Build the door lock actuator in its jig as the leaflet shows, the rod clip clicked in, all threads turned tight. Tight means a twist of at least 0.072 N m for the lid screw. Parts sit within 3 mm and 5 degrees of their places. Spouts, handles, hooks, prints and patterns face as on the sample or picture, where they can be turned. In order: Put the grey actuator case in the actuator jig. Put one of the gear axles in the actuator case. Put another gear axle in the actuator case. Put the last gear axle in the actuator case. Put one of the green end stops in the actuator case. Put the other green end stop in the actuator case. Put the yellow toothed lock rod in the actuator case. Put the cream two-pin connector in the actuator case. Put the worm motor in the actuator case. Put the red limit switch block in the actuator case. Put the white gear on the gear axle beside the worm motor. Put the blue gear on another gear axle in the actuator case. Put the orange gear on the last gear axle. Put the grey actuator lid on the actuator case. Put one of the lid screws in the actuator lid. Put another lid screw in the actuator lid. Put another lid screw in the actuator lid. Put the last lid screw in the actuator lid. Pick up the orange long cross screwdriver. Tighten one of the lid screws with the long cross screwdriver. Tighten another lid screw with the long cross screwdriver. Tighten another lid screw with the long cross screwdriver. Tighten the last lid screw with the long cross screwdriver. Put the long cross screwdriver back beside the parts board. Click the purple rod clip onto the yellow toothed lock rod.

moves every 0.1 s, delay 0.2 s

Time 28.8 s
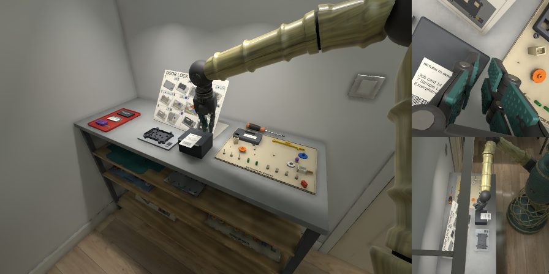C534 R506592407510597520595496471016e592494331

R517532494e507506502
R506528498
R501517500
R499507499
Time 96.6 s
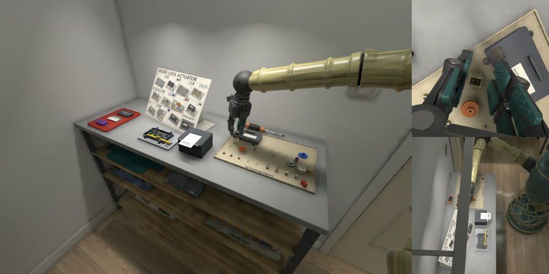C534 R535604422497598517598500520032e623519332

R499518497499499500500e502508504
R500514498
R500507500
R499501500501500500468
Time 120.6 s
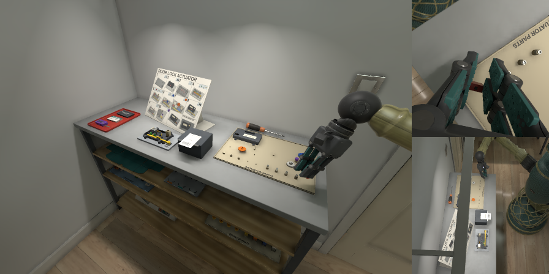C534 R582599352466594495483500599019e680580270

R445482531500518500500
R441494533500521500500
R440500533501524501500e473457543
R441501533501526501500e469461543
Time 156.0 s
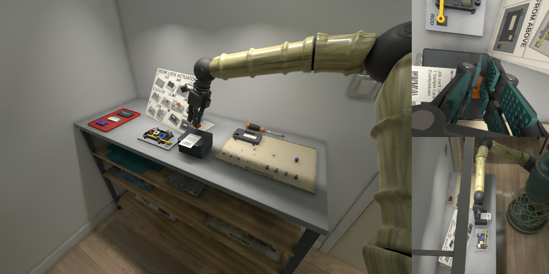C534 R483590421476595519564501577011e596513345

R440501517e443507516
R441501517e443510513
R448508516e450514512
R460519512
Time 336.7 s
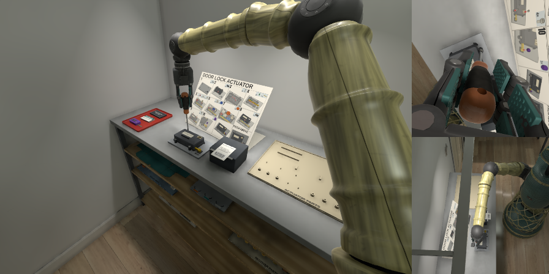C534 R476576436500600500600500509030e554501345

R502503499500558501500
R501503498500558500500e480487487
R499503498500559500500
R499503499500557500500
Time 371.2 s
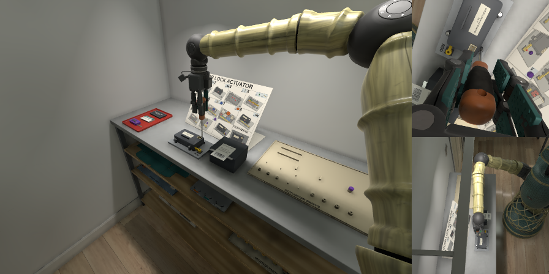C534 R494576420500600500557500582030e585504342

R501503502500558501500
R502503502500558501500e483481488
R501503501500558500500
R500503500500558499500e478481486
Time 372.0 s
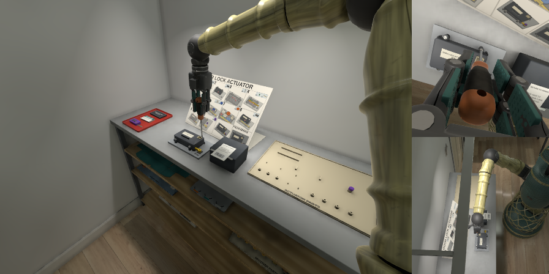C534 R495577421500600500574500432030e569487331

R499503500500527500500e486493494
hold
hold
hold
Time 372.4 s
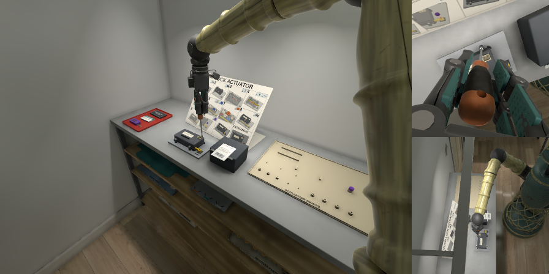C534 R495577421501600500516500401030e559481326

R499501500500499500500
R499499500500495500500
R500496500500488500500
R500493500500478500500
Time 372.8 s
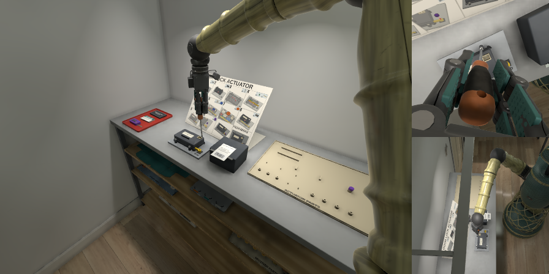C534 R495577421500600500516500401030e559481326

R499494499500462500500e522511510
R499497499499448500500e529517515
R500499499499442500500
R499500498499441500500e527520515
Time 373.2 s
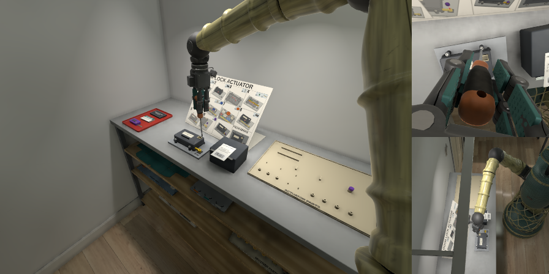C534 R494575421501600500549500413030e564484328

R498500497499441500500
R500500498499443500500e523521514
R501500499500443500500
R501500499500442500500e520521513
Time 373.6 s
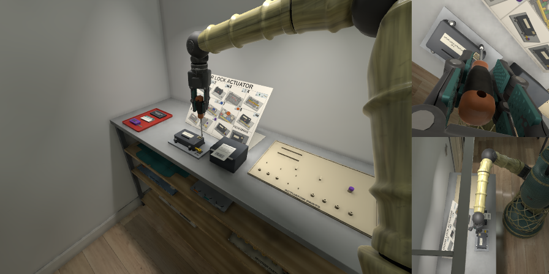C534 R494574420500600500598500482030e576492335

R500500498499443500500
R501500499499445500500e515521512
R501500499500446500500
R501500499500446500500e512520511
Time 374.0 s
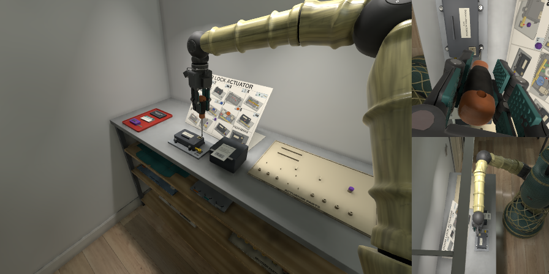C534 R495575419500600500578500562030e584501340

R501500500499445499500
R501501501499445499500e509519510
R501501500500446500500
R501500500500447500500e509518508
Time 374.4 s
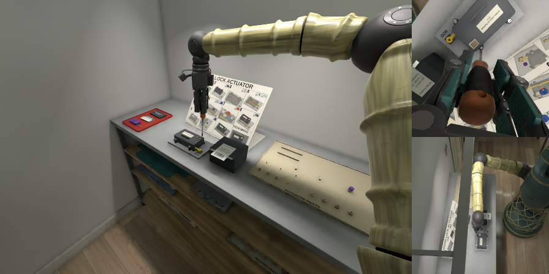C534 R495574419500600500508500600030e589509344

R501499501499448500500
R500500502499447500500e505517508
R500500501500448500500
R500500501500448500500e504515507
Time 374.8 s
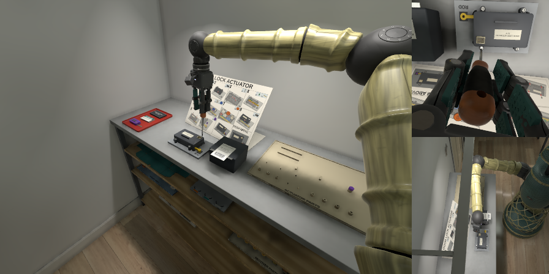C534 R496575420500600500434500575030e592516348

R499499501500448499500
R499502502500454499500e502514507
R499505501500469500500
R500507499500491500500
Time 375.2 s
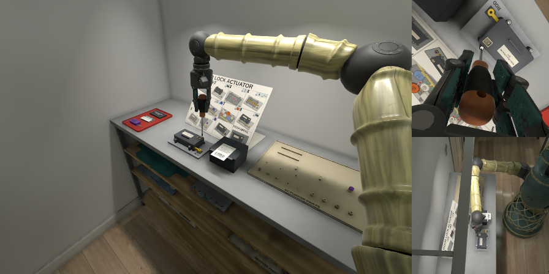C534 R496575420500600500400500507030e594522351

R500505498500518500500
R499506497500538500500e499493496
R498506497499548500500e498491495
R498506496499551501500e496488495
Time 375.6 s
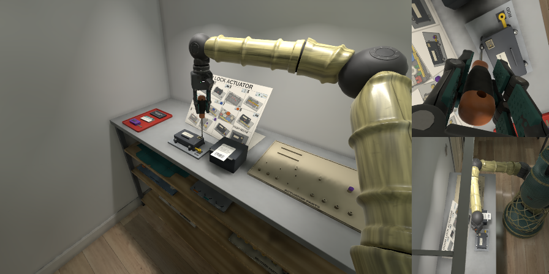C534 R496576421500600501400500492030e595524352

R497506497499553501500e495487495
R496506498499553501500e493487495
R497506499498554501500e492487495
R497506500498555501500e492487495
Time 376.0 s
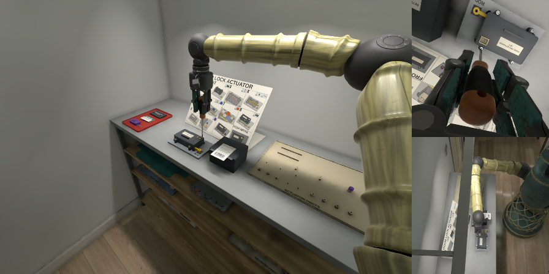C534 R495576419500600502420499560030e594518349

R498506501499555501500e491487495
R498506501499556501500e489486494
R498506501499556501500e488485493
R499507501499556501500e488484493
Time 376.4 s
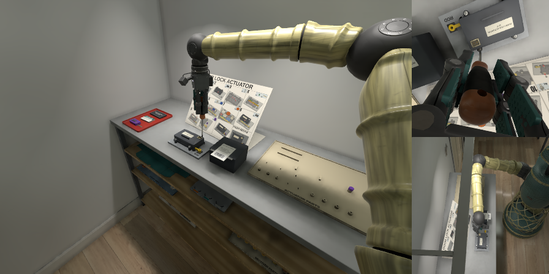C534 R494576420500600502487498599030e590512346

R499507501498556501500e487484493
R500507502498556501500e486484493
R500507502498558501500e484484492
R500507501499559501500e483483491
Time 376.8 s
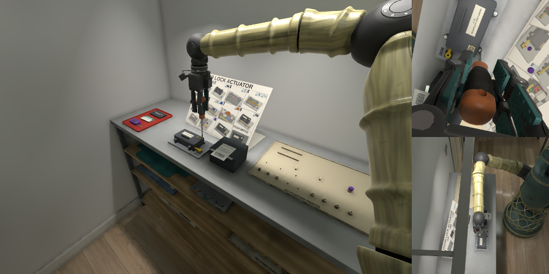C534 R494576420500600502563499577030e585504342

R501507501499558500500e482483490
R501507501499558501500e481483490
R501507501499559501500e480482488
R501506500499560501500e478481487
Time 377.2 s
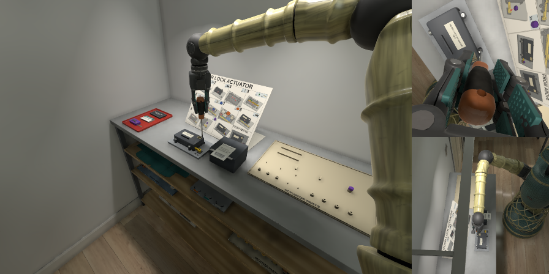C534 R494576421500600501600500504030e578496338

R500506499500560501500e476481486
R499506499500561501500e473481485
R499506499500559501500e471483485
R500506501500541501500e480489490
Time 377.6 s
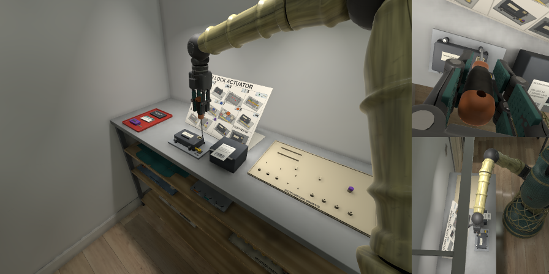C534 R495576421500600500567500426030e569487331

R500506501500518500500e492497497
Re499500500
hold
hold
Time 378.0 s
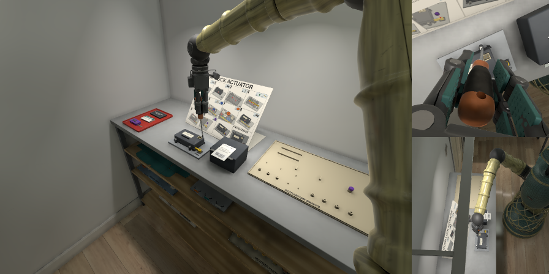C534 R494576421500600500516499401030e560482327

R501504500501498500500
R501503500500496500500
R501499501500497500500
R500495501500498500500
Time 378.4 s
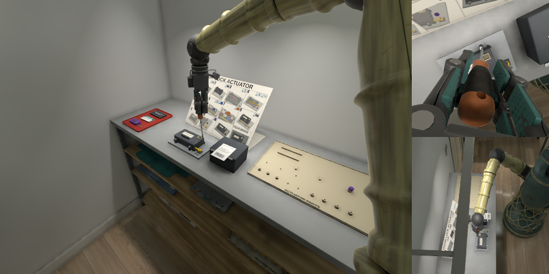C534 R494576421500600500517500401030e561482327

R500494499500487500500
R499496498500472500500
R500499499500458500500e523513512
R499500500500450500500
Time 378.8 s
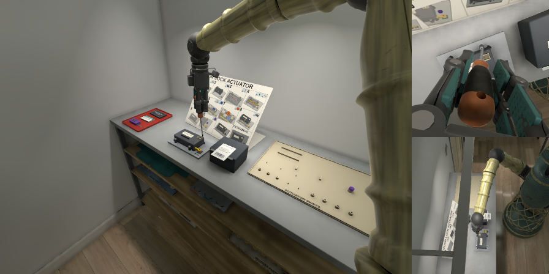C534 R494575421500600500528500404030e562483327

R500500499499446500500e526519515
R499500498499445500500
R500500498500445500500e523520514
R500500498500445500500
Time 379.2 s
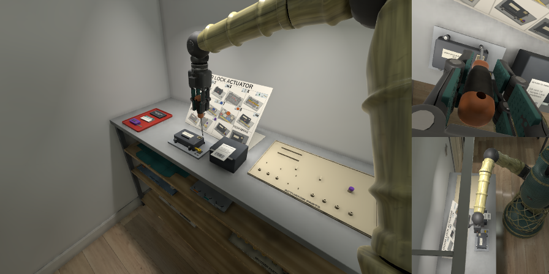C534 R494575420500600500584500445030e572489332

R500500498499445500500e519521513
R500500499499445500500
R501500499500445500500e516520512
R501500499500445500500
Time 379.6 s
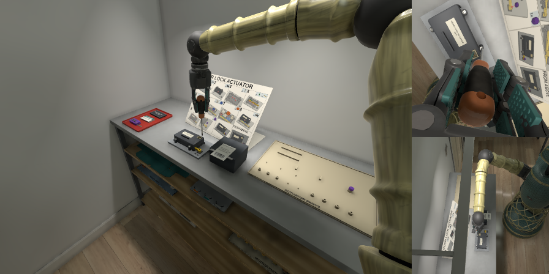C534 R494574419500600500597500525030e581497338

R501499499500445500500e513520511
R501500499499445499500
R502501500499445499500e511520511
R501499500500445500500
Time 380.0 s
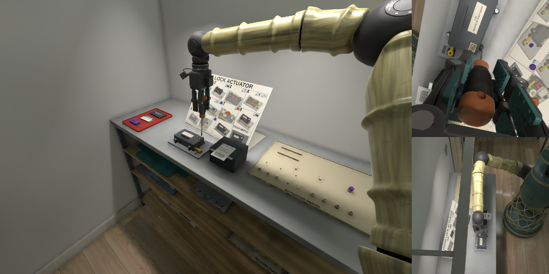C534 R495574419500600500548500588030e587505342

R501500501500446500500e509518509
R500500500499447500500
R500500501499447500500e505517508
R500500501500448500500
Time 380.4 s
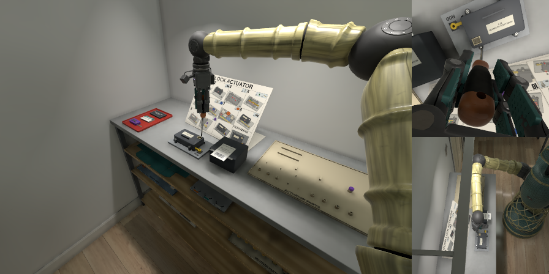C534 R496574419500600500468500595030e592514347

R500499501500447500500e504516508
R500499501500448499500
R500500502500450499500e502514507
R499500501499457500500
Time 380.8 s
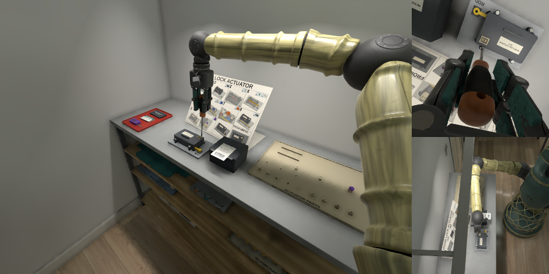C534 R496574420500600500410500545030e594520350

R499499501499469500500
R499500500500485500500
hold
hold
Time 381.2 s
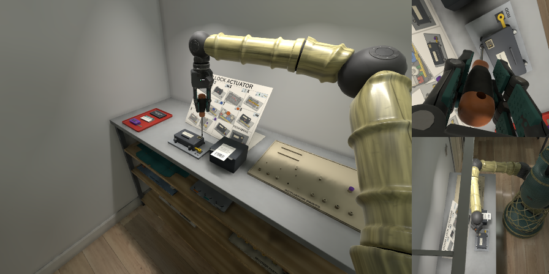C534 R496574421500600499401500483030e594525352

R500499500
R500500500500507500500
R500500500500519500500e500498499
R499501499501527500500
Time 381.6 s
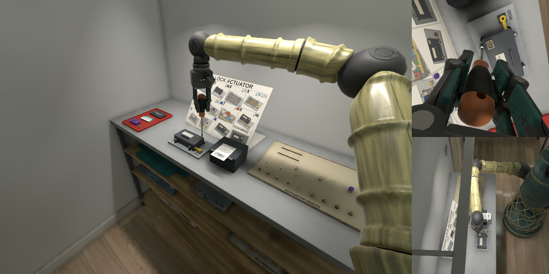C534 R496575421500600500402500480030e594525352

R500502499501529500500
R500503500500523500500e500497498
R500505500500511500500
R500507500500512500500
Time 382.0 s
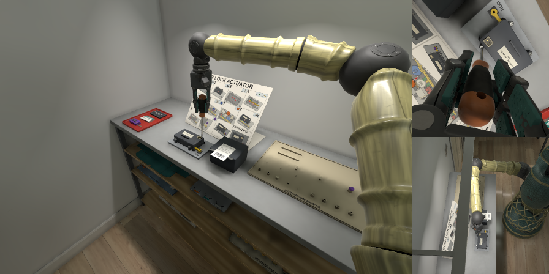C534 R496575420500600500401500515030e594523351

R500504498500527500500
R499502497500542500500e499490495
R498502496500550500500
R498502497500553501500e496486493
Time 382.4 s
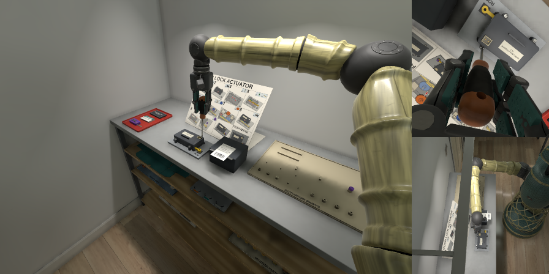C534 R496577421500600500409500542030e594521350

R498502497500554501500
R498502498500553501500e495486493
R498502499500554501500
R498502499500554501500e492485493
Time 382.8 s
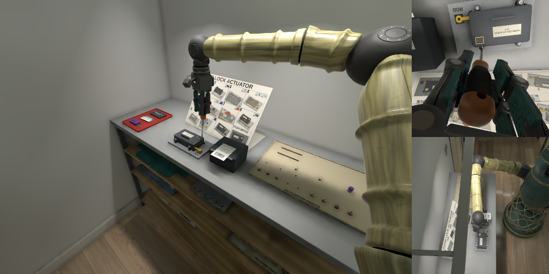C534 R496577419500600501464499593030e592514347

R498502499500553501500
R498502499500553501500e489483491
R498502500500554500500
R497502500500556500500e485482491
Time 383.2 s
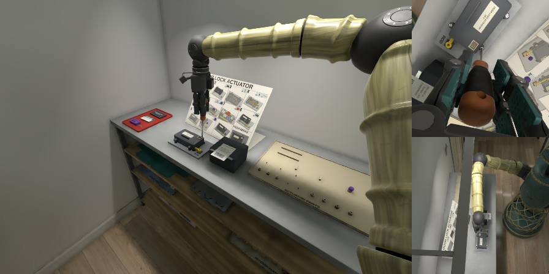C534 R495577419500600501542500591030e589507343

R497502501500557500500
R498502501500556500500e482482490
R499502501500557501500
R499502501500558500500e479480487
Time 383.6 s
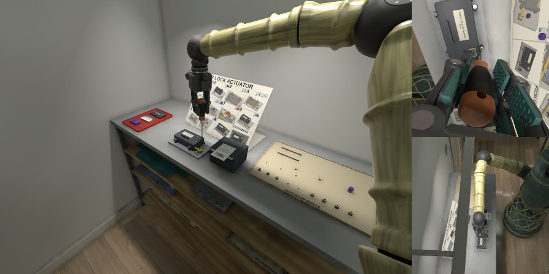C534 R494577419500600500595500530030e582499339

R499502501500559500500
R498502501500559500500e473480486
R498502501500559499500
R499502501500559499500e468482486
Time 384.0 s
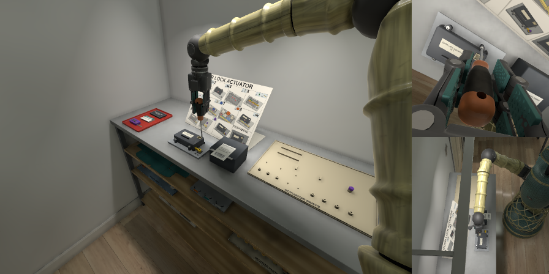C534 R494577420499600500585501447030e574490333

R499502501500546499500
R500502500500523499500
hold
hold
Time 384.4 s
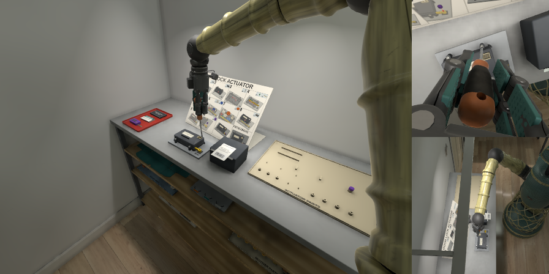C534 R494577420499600500520500402030e562483328

R500502500499497499500
R499500501499494499500
R499497501
R500493500500495500500
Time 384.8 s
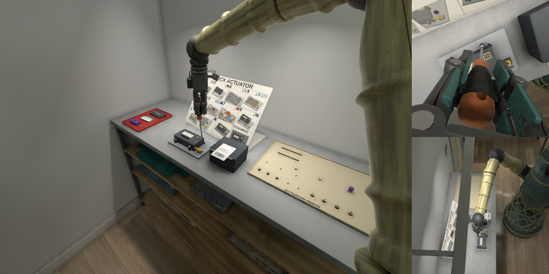C534 R493577420500600500516500401030e561482327

R500493498500485500500e511503503
R500496497500473500500e518508507
R500500498500462500500e521512510
R500500498500455500500
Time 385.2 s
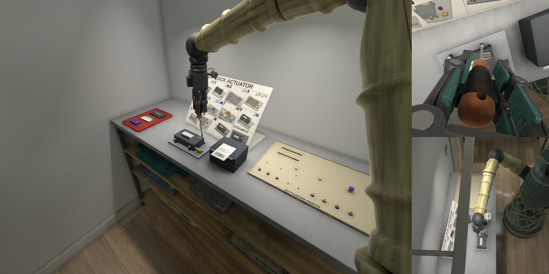C534 R493575420500600500529500404030e563483328

R500499497499452500500e523515512
R501499497499453500500
R502500498499453500500e522517512
R502500498500453500500
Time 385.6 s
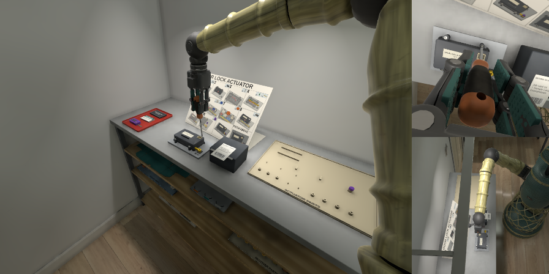C534 R493575419500600500580500439030e572489332

R502500498500458500500e518516509
R502499498500466500500
R501500499499480500500
R500499500
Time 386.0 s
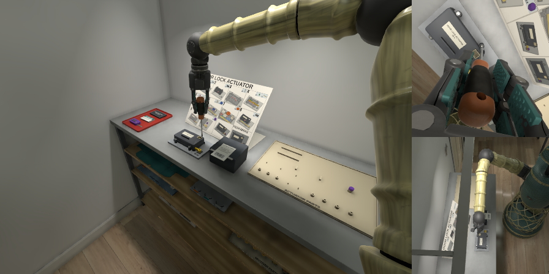C534 R494575418500600500600500503030e581495336

hold
hold
R500502500500499500500
R500504500500498500500
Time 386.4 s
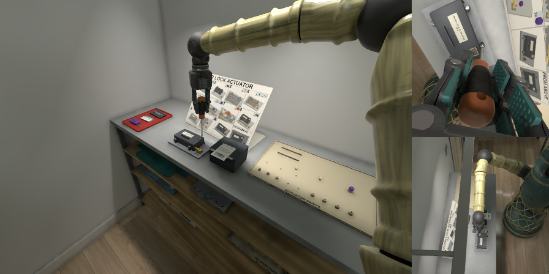C534 R495575418500600500598500520030e582497337

R499506500500498500500
R499507500501502500500
R499506501501516500500e495498500
R498504502500529500500e490494497
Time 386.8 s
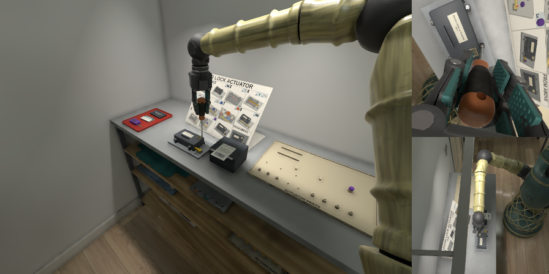C534 R495576418500600500597500522030e582498338

R498505502500531500500e488491495
R498505500501526500500e490491495
R499505499501516500500
hold
